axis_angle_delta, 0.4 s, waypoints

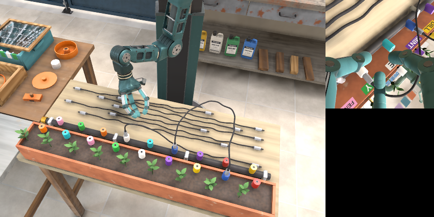R 415 -178 98, 72 36 -59, 53 27 80, 29, tips 0 -23 152, 20 12 153, -20 12 152. Base. Camera 1106 -77 982, -63 0 -78, 0 100 0

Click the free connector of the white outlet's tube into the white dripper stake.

position: -1.3 12.6 -2.1; rotation: 0.87 0.18 -0.47 27.0; gripper: 2.9; thumb: 0.0 0.0 0.0; index: 0.0 0.0 0.0; middle: 0.0 -0.1 0.0
base: 0.0 0.0 0.0
